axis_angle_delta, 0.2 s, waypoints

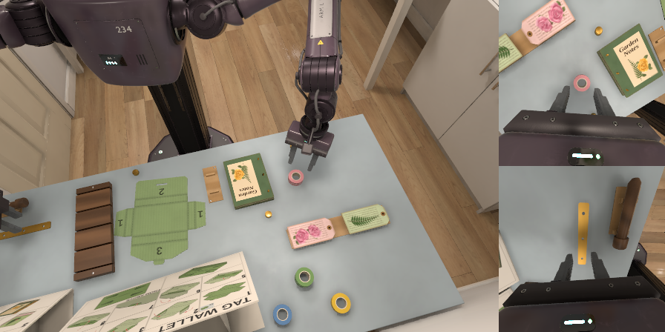R 518 -312 66, 2 7 -100, -93 -36 -4, 35. L 354 472 97, 19 -12 -97, -39 -92 4, 46. Base. Camera 768 359 849, -47 -4 -88, -1 100 -4

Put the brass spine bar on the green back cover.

right position: 0.6 -2.2 -0.9; rotation: -0.57 0.14 -0.81 6.4
left position: 0.0 0.0 0.0
base: 0.0 0.0 0.0
